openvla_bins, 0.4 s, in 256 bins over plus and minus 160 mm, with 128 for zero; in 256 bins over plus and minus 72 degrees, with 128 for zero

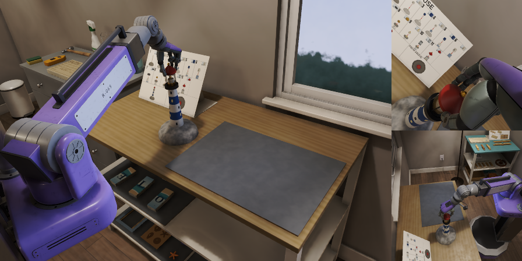R -105 -242 1231, 8 83 54, 53 -50 69, 47, tips 15 15 122, 24 77 123, 6 78 123, -8 28 65, -17 31 57. Camera 1565, -9 -84 -54

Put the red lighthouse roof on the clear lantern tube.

128 127 127 128 128 128 138 128 118 130 129 134 128 128 134 129 128 128 129 128 128 128
